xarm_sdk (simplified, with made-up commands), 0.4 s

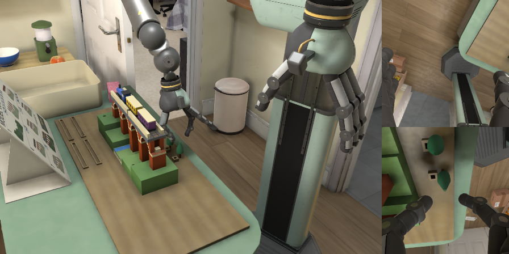R 331 -209 101, 3 24 -97, -94 33 5, 34, tips 0 -27 145, 23 102 129, 0 26 146, -23 101 131. L 563 253 444, 0 0 -100, 0 -100 0, 126, tips 0 76 145, 23 -74 147, 0 -74 147, -23 -74 147. Base. Camera 1055 432 729, -66 -54 -53, -65 76 2
right.set_servo_cartesian([330.8, -208.7, 101.4, 177.0, 14.0, -109.7])
right.set_gripper_position(231)
right.move_thumb(0.0, -26.5, 144.8)
right.move_index(23.0, 102.4, 129.2)
right.move_middle(0.0, 25.5, 146.3)
right.move_ring(-23.0, 100.6, 131.0)
left.set_servo_cartesian([562.6, 253.3, 444.1, -179.9, 0.1, 0.0])
left.set_gripper_position(850)
left.move_thumb(0.0, 75.7, 144.9)
left.move_index(23.0, -74.1, 146.5)
left.move_middle(0.0, -74.1, 146.5)
left.move_ring(-23.0, -74.1, 146.5)
base.move(0.0, 0.0, 0.0)

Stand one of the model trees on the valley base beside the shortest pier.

right.set_servo_cartesian([330.0, -208.7, 84.2, 177.0, 14.0, -109.7])
right.set_gripper_position(235)
right.move_thumb(0.0, -26.9, 144.9)
right.move_index(23.0, 102.3, 129.9)
right.move_ring(-23.0, 103.0, 128.7)
left.set_servo_cartesian([562.3, 253.0, 444.2, -180.0, 0.1, 0.0])
base.move(0.2, -0.1, 0.0)
